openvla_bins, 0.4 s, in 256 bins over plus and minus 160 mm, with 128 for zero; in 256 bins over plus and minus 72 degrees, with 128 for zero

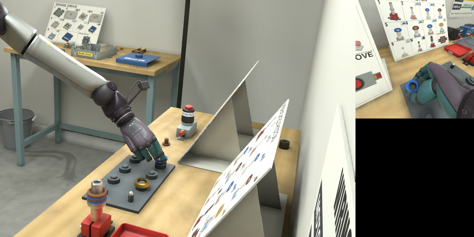R -50 109 1150, 45 73 51, 43 33 -84, 21, tips 15 21 124, 15 69 125, 7 44 69, -10 40 62, -20 39 56. Base. Camera 536, 8 -94 -34

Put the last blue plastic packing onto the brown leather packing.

116 92 74 127 142 133 18 128 128 128 128 128 128 128 128 125 128 129 125 128 128 127 128 128 128
